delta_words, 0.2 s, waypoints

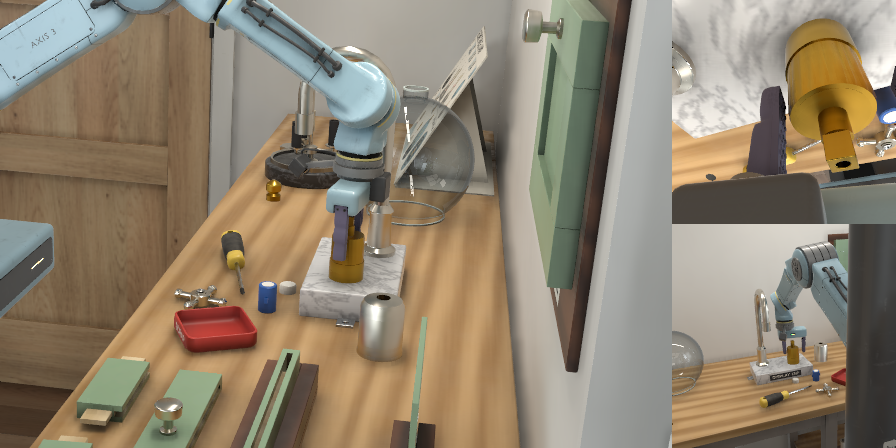R 53 483 1403, -1 100 0, -28 0 -96, 61. Base. Camera 1415, 2 32 95, 100 -6 0

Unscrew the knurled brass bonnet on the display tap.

R left 1 down 9 near 2 tipaway 0 B500500500
